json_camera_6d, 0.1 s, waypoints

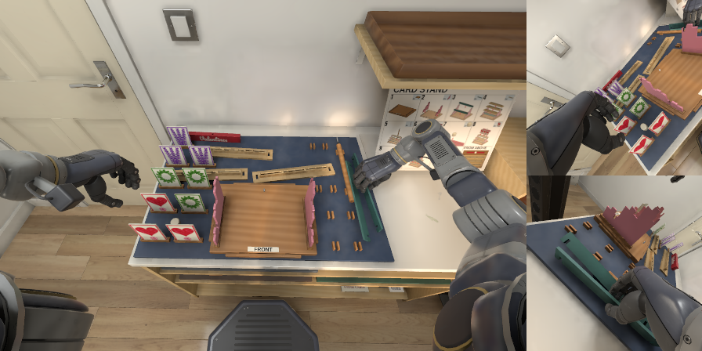R 352 41 762, 0 58 81, -98 17 -12, 13, tips 15 33 125, 21 60 126, 4 62 125, -13 63 121, -27 64 110. L -289 36 468, 0 58 81, -32 77 -55, 30, tips 15 -24 124, 21 -69 125, 4 -69 125, -12 -70 122, -28 -72 109. Base. Head 0 54. Camera 682, 0 -58 -82
{"right": {"position": [0.352, 0.041, 0.762], "rotation": [0.214, 0.796, -0.567, -0.977, 0.173, -0.125], "gripper": 0.013, "thumb": [0.015, 0.033, 0.125], "index": [0.021, 0.060, 0.126], "middle": [0.004, 0.062, 0.125], "ring": [-0.013, 0.063, 0.121], "little": [-0.027, 0.064, 0.110]}, "left": {"position": [-0.289, 0.036, 0.468], "rotation": [0.946, 0.263, -0.189, -0.324, 0.770, -0.550], "gripper": 0.030, "thumb": [0.015, -0.024, 0.124], "index": [0.021, -0.069, 0.125], "middle": [0.004, -0.069, 0.125], "ring": [-0.012, -0.070, 0.122], "little": [-0.028, -0.072, 0.109]}, "base": [0.000, 0.000, 0.000], "head": [0.000, 0.950]}

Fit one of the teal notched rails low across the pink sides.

{"right": {"position": [0.352, 0.043, 0.763], "rotation": [0.214, 0.796, -0.566, -0.977, 0.174, -0.124], "gripper": 0.003, "thumb": [0.015, 0.038, 0.124], "index": [0.021, 0.053, 0.125], "middle": [0.004, 0.057, 0.125], "ring": [-0.013, 0.059, 0.121], "little": [-0.027, 0.058, 0.110]}, "left": {"position": [-0.289, 0.036, 0.469], "rotation": [0.949, 0.257, -0.183, -0.316, 0.773, -0.550], "gripper": 0.029, "thumb": [0.015, -0.024, 0.125], "index": [0.021, -0.068, 0.125], "middle": [0.004, -0.069, 0.125], "ring": [-0.012, -0.070, 0.122], "little": [-0.027, -0.072, 0.109]}, "base": [0.000, 0.000, 0.000], "head": [0.012, 0.939]}
